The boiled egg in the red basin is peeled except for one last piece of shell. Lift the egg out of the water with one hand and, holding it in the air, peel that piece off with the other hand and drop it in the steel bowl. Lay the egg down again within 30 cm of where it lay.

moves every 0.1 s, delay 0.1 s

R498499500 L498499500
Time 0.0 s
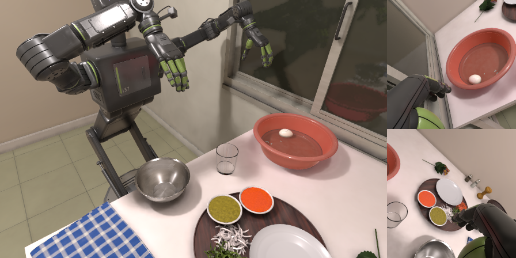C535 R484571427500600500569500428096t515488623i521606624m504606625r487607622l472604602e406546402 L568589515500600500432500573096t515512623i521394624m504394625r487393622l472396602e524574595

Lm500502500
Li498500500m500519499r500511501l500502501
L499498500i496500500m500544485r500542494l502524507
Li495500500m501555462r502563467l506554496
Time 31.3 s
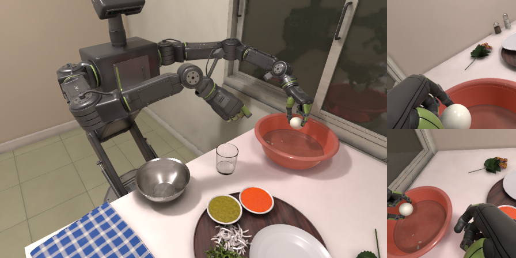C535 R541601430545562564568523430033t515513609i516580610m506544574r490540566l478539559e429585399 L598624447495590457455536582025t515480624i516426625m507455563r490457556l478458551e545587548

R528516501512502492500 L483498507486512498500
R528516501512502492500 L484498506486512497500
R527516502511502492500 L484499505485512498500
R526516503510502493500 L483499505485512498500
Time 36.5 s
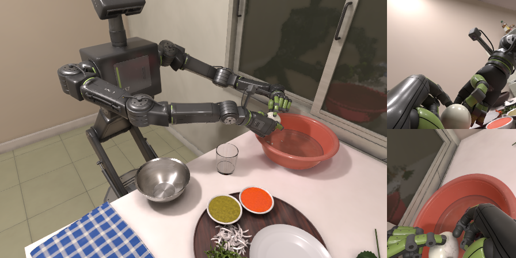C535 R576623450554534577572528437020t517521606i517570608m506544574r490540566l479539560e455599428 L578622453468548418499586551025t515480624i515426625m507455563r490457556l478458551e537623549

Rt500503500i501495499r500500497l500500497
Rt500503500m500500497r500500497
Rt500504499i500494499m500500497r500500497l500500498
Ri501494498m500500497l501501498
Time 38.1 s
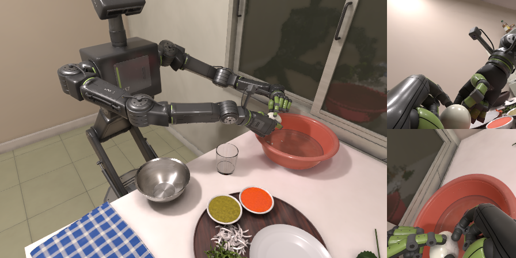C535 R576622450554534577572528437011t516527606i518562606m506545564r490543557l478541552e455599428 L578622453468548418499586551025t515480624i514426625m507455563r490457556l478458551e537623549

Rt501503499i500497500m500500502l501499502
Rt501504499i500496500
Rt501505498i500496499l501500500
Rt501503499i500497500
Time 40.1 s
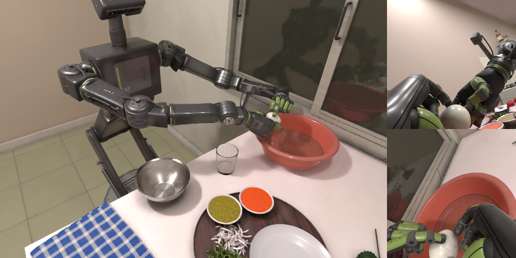C535 R575622450553533578573528438023t517520607i516574608m506543574r490540566l478539560e454600426 L577622453455545423500586551025t514480624i515426625m507455563r490457556l478458551e538622539

R498498501500500500500
hold
hold
hold
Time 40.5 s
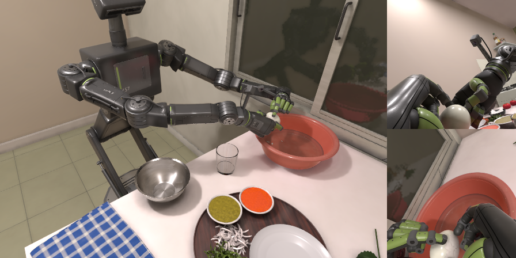C535 R575622450553534578573529438023t517520607i516574608m506543574r490540566l478539560e454600426 L577622453453545424499586551025t514480624i515426625m507455563r490457556l478458551e538622538

Lt503483497
hold
hold
L498498500
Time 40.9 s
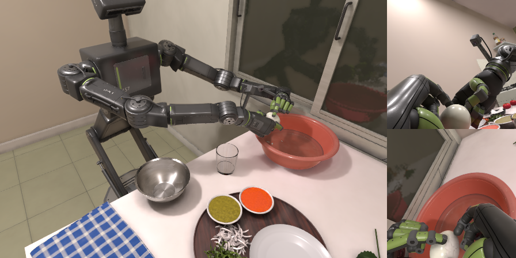C535 R575622450553534578573529438023t517520607i516574608m506543574r490540566l478539560e454600426 L577622453453545424499586551025t516480624i515426625m507455563r490457556l478458551e538622538

hold
hold
R498499501502502502500
R498500501503504505500
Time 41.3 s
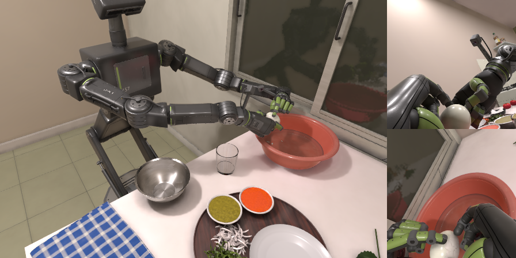C535 R575622450553533578573529438023t517520607i516574608m506543574r490540566l478539560e454600426 L577622453453545424499586551025t516480624i515426625m507455563r490457556l478458551e538621538

R498499502
R499499502
R499499502
hold
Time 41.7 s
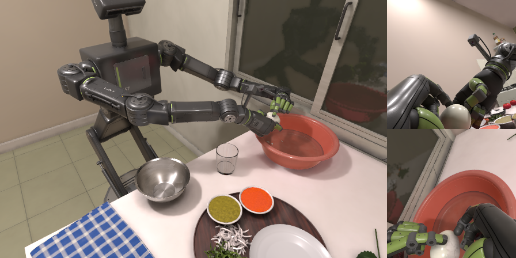C535 R576623451554534577570533437023t517520607i516574608m506543574r490540566l478539560e455598427 L577622453453545424499586551025t516480624i515426625m507455563r490457556l478458551e538621538

Lt500483496i502514497
hold
Rt500505500
hold
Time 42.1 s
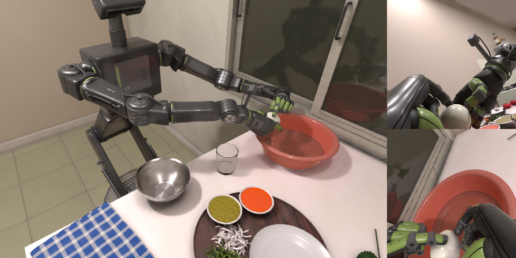C535 R576623451554534577570533437023t517521607i516574608m506543574r490540566l478539560e455598427 L577622453453545424499586551025t515480624i515426625m507455563r490457556l478458551e538621538

R497499501t500501500
Rt500501499i500496499m500500499r500500499l500500499
Rt500501499i501495499m500500497r500500497l501500497
Rt500502499
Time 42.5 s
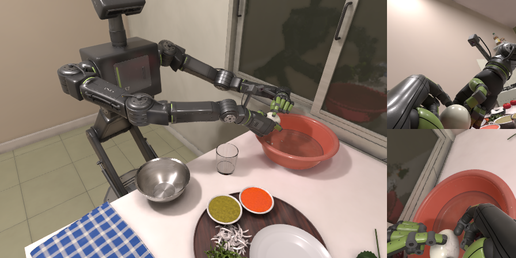C535 R576623451554534577570533437020t516523606i517572607m506544573r490541565l479539559e455598427 L577622453453545424499586551025t514480624i515427625m507455563r490457556l478458551e538621538

Rt501503499m500500497r500500497l501500497
Rm500500497r500500497l500500498
Rt500502500m500500497l500501498
R498498502m500500497r499501498
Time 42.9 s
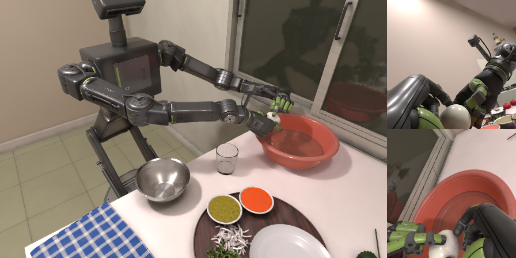C535 R576623451554534577570533437019t517524605i517572607m506544569r491540562l479539556e455598427 L577622453453545424499586551025t514480624i515426625m507455563r490457556l478458551e538621538

Rr499501498l500501499
hold
Lt503483497
hold
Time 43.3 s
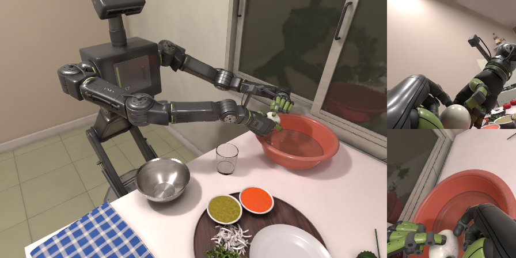C535 R576623451554534577570534437019t516524606i517572607m506544567r490541560l479540554e455598427 L577622453453545424499586551025t514480624i515427625m507455563r490457556l478458551e538621538

Rt501503500i501496499l500500499
hold
hold
Ri500496499l501500500
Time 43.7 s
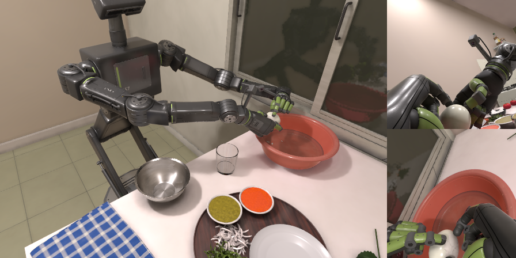C535 R576623451554534577570534437019t517524606i517572607m506544567r490541559l478540554e455598427 L577622453453545424499586551025t515481624i515427625m507455563r490457556l478458551e538621538

R499498502l501500501
Rm500500501r500500501
hold
R498498502
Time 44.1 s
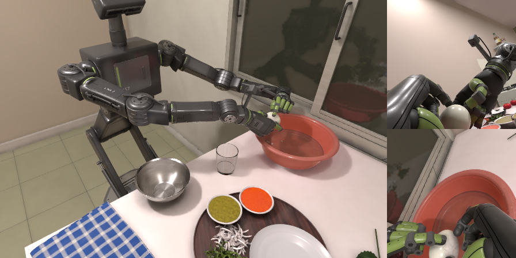C535 R576623451554534577570534437019t517524606i517572607m506544568r490541560l479540554e455598427 L577622453453545424499586551025t515481624i515427625m507455563r490457556l478458551e538621538

hold
hold
hold
hold
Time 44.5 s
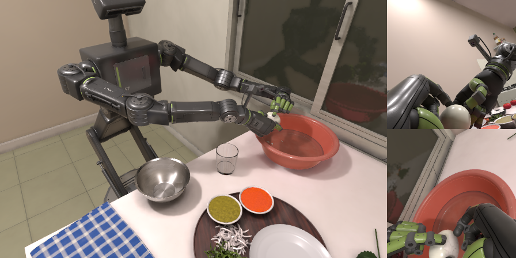C535 R576623451554534577570534437019t517524606i517572607m506544568r490541560l479540555e455598427 L577622453453545424499586551025t515481624i515427625m507455563r490457556l478458551e538621538

hold
hold
hold
hold
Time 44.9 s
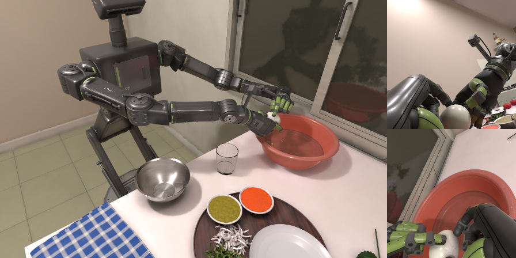C535 R576623451554534577570534437019t517524606i517572607m506544568r490541560l479540555e455598427 L577622453453545424499586551025t515481624i515427625m507455563r490457556l478458551e538621538

hold
R498498501
hold
R497498501
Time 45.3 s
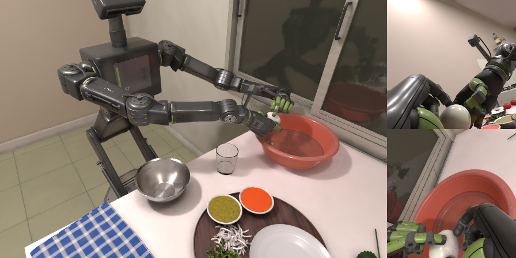C535 R576623451554534577570534437019t517524606i517572607m506544568r490541560l479540555e455598427 L577622453453545424499586551025t515481624i515427625m507455563r490457556l478458551e538621538

R497497500
hold
hold
hold
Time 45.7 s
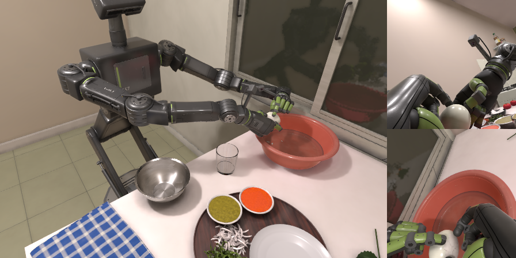C535 R575623451554534577570534437019t517524606i517572608m506544568r490541560l479540555e455598427 L577622453453545424499586551025t515480624i515426625m507455563r490457556l478458551e538621538

hold
R497498500
hold
R497497499t500502499
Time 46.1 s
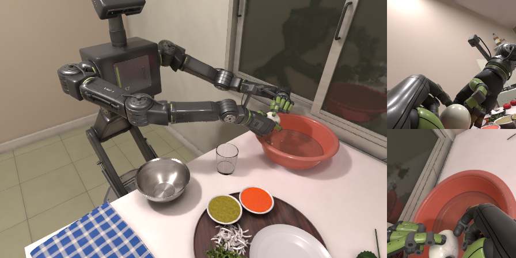C535 R575623450554534577570534437019t517524606i517572608m506544568r490541560l479540555e455598427 L577622453453545424500586551024t515480624i515426625m507455563r490457556l478458551e538621538

hold
Rt500503499i501495498
hold
hold
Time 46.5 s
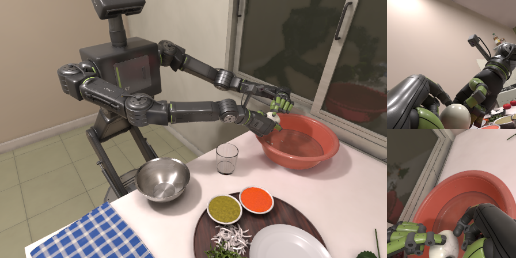C535 R575622450554534577570534437019t516524606i517572608m506544568r490541560l479540555e455598427 L577622453453545424500586551024t515479624i515425625m507455563r490457556l478458551e538621538

Rm500500501l500500501
Rr500500501
hold
hold
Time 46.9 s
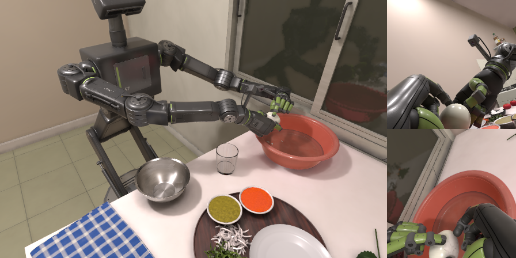C535 R575622450554534577570534437019t516524606i517572608m506544569r490541561l478540555e455598427 L577622453453545424499586551024t515479624i515425625m507455563r490457556l478458551e538621538

hold
hold
R497498500
hold
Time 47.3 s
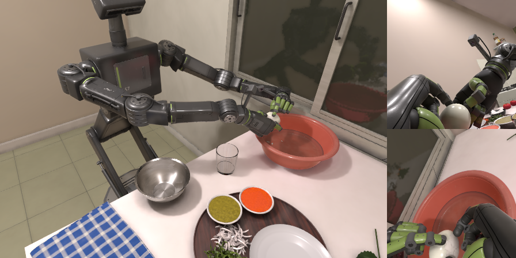C535 R575622450554534577570533437018t516524606i517570607m506544569r490541561l478540555e454598426 L577622453453545424499586551024t516479624i515425625m507455563r490457556l478458551e538622538

R497498499m500500501
hold
Ri500497500
R497499500
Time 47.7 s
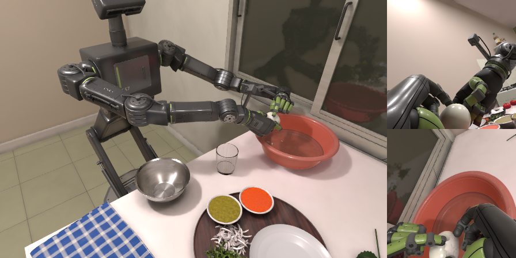C535 R575622450554534577570533437018t516524606i517570607m506544570r490541561l478540555e454598426 L577622453453545424499586551024t516479624i515425625m507455563r490457556l478458551e538622538

hold
hold
R496499500
R495498498
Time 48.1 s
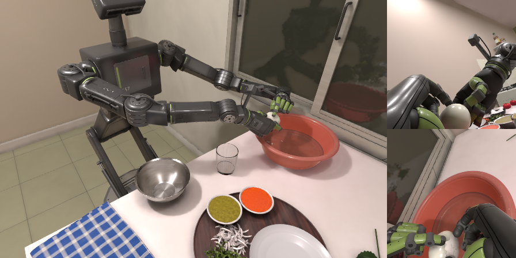C535 R575622450554534577570533437017t516524606i517570607m506544570r490541561l478540555e454598426 L577622453453545424499586551024t516479624i515425625m507455563r490457556l478458551e538621538

R492497494
R489496490
R481493486499500501500 L499498500502499499500
R473491482497500502500 L500499499505497499500
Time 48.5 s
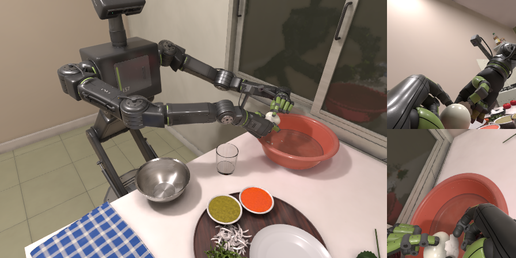C535 R570621446554535577569534436017t516524606i517570608m506544570r490541561l478540555e450596419 L577622453454546424500585552024t516479624i515425625m507455563r490457556l478458551e538621538

R462488480494499503500 L502499499508495498500
R454487479492498504500 L504500498511493497500
R449487479491498504500 L505500498513492496500
R448487480490497505500 L506500498514492496500
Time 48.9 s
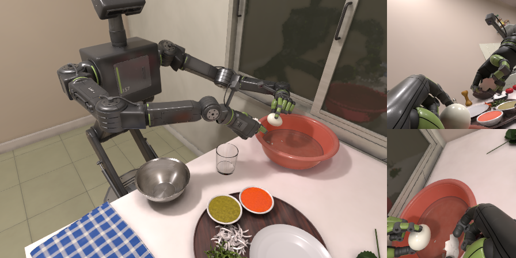C535 R552617436551546573569530434017t516524606i517570608m506544570r490541561l478540555e434587403 L580623452463560429497576565024t516479624i515425625m507455563r490457556l478458551e539620544

R449487480490497505500 L507500498513492496500
R449489479491497505500e462479480 L507501497513491496500
R450495478491497506500e461483483 L506500497514491496500
R450500478490498506500 L506500497514492496500
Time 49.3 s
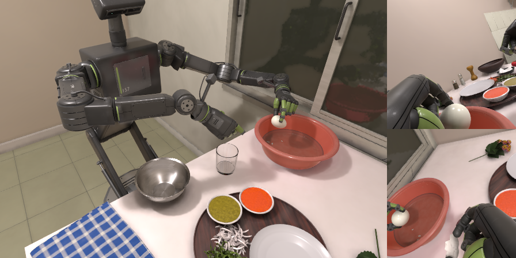C535 R533614428545558568569526432017t516524606i517570608m506544570r490541561l478540555e420580395 L583625451474573437492563577024t516479624i515425625m507455563r490457556l478458551e540616547

R452507478489498505500 L506500496513492496500
R453513476490497505500 L506502496514492496500
R453516476490497506500 L506502496514492496500
R452516476490497506500 L507502496513492496500
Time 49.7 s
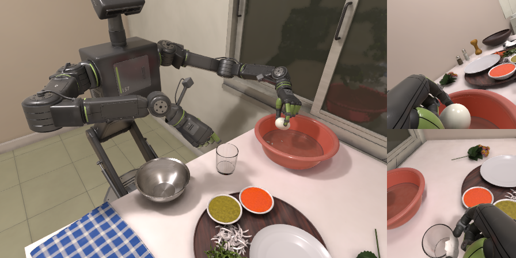C535 R509619416537573557569520430017t516524606i517570608m506544570r490541561l478540555e398577388 L588627449487588454485544588024t516479624i515425625m507455563r490457556l478458551e543608547

R452515477490497506500 L508505497513492496500
R454516477490498506500e463499499 L508509497514492496500t500484497
R456518478490498505500 L508511497514492496500
R459519480491498505500 L508512497514492496500
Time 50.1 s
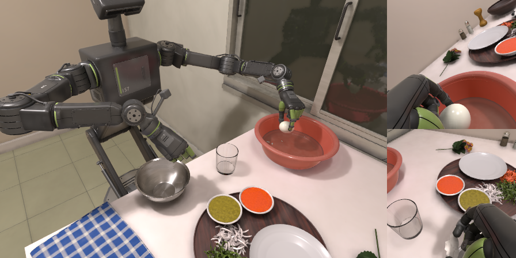C535 R489628405529584546570515430017t516524606i517570608m506544570r490541561l478540555e381578388 L592632449496596472475526593024t515479624i515425625m507455563r490457556l478458551e544604543

R467523483493498504500 L509513497514492496500e502489482
R475528486495499503500 L509514496513492496500e502489480
R481531489496499502500 L510513497513492496500
R485530492497499502500 L509512497512492496500
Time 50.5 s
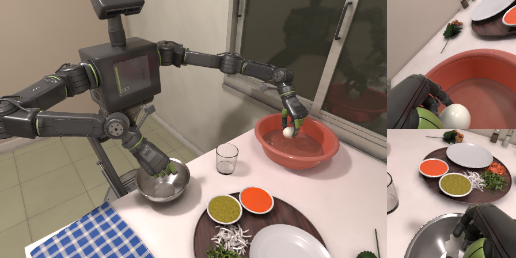C535 R478638398525588540570512430017t516524606i517570608m506544570r490541561l478540555e373581389 L596638448503599490466510593024t515479624i515425625m507455563r490457556l478458551e545600538

R489523495498500502500 L506508498509494497500
R493514497498500501500 L503505499506497498500
R496506499 L501501500503498499500
L500499500501499499500
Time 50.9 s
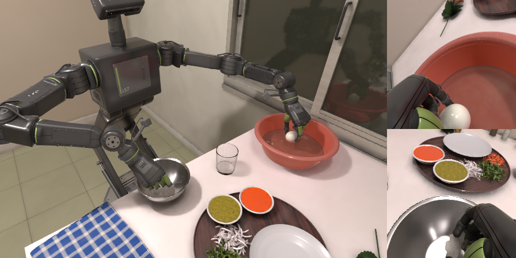C535 R474647396523590537570511430017t516524606i517570608m506544570r490541561l478540555e369585389 L599642447507600503458500591024t515479624i515425625m507455563r490457556l478458551e544598530

hold
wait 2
L499498501
R501499501
L500498502
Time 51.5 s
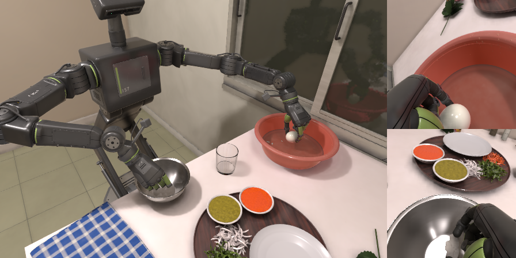C535 R474648396523590537570511430017t516524606i517570608m506544570r490541561l478540555e370585389 L599642447507600503458500591024t515479624i515425625m507455563r490457556l478458551e544598530

hold
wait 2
Rt500502500i500498500
Rt501500500i500499500
Rt500498500i500502500
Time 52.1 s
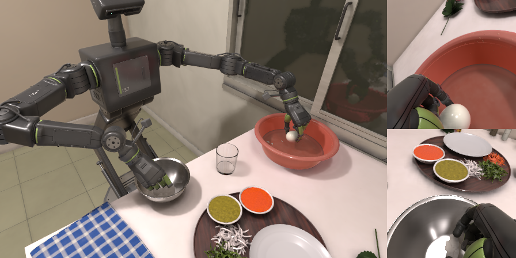C535 R474648396523590537570511430017t516524606i517570608m506544570r490541561l478540555e370585389 L600641447507600503458500591024t515479624i515425625m507455563r490457556l478458551e544598530

Rt499495501i499505500
Rt497489503i498511503m500500501r500500501l500500501
Rt498490504i498510504m500500503r500500502l500499502
Ri499506503m500500503r500499503l501499503
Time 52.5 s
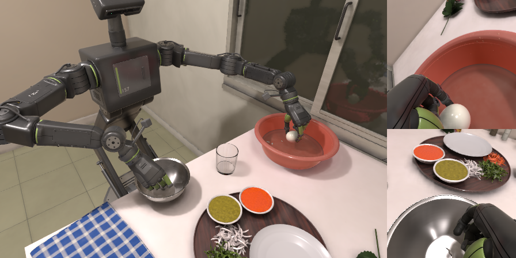C535 R474648396523590537570511430029t515516608i516578610m506544570r490541562l478540556e370585389 L600642447507600503458500591024t515479624i515425625m507455563r490457556l478458551e544598530

Rm500500503r500499503
Rr500500502
Rr500500501l500500501
Rr500500501
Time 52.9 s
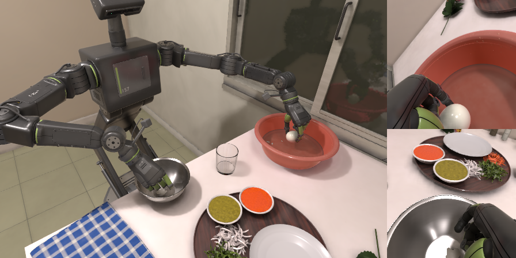C535 R474648396523590537570511430035t514512610i515582612m506543574r490540565l479539559e370585389 L600642447507600503458500591024t515479624i515425625m507455563r490457556l478458551e544598530

hold
R500496500 L499501501
R499491500 L499505501
R498483499 L499511501
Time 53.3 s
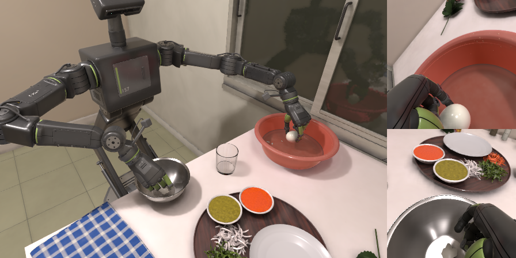C535 R474647396523590537570511430035t514512610i515582612m506543574r490540566l478539559e370585389 L600642447507600503459500591024t515479624i515425625m507455563r490457556l478458551e544599530

R497474498 L499516501
R497469497e496486502 L499518501
R497468497 L500516500
R498472497 L499514501
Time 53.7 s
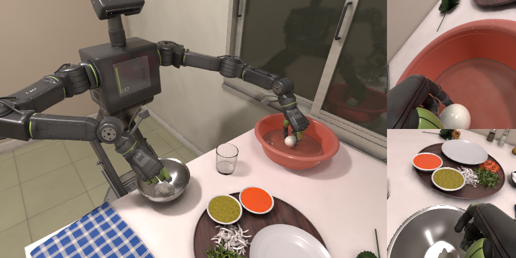C535 R473636395523590537570511430035t514512610i515582612m506543574r490540566l478539559e367580390 L600650447507600503458500591024t515479624i515425625m507455563r490457556l478458551e543602529

R498480498 L499509501t501489498i501512498
R498488499 L499505501500501500500t501493499i501508499
R499494500 L499503500m500500501r500500501l500500501
L499502500
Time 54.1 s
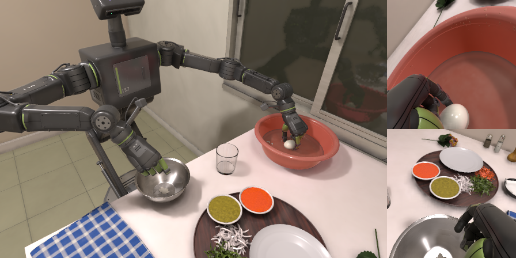C535 R472628394523590537570511430035t514512610i515582612m506543574r490540566l478539559e367578390 L600654447507600503459500591025t515480625i515425625m507455563r490457556l478458551e543604529

Lm500500502
Lt500491499i500509499m500500501
L499500501t501489498i501511498
Lt501488498i501512498m500500499r500500499
